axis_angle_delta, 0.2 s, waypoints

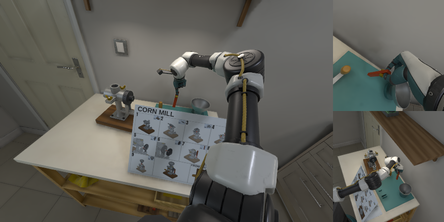R 450 -682 166, -11 -8 -99, 49 -87 2, 1, tips 15 35 124, 16 56 125, 7 45 63, -10 42 56, -22 42 51. Base. Head -52 34. Camera 100 -76 549, 45 -64 -62, -78 -62 8

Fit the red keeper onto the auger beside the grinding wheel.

position: 0.3 0.3 0.4; rotation: 0.20 -0.41 -0.89 9.0; gripper: 0.0; thumb: 0.1 1.7 -0.6; index: 0.3 -1.8 -0.7; middle: 0.0 0.0 0.0; ring: 0.0 0.0 0.0; little: 0.0 0.0 0.0
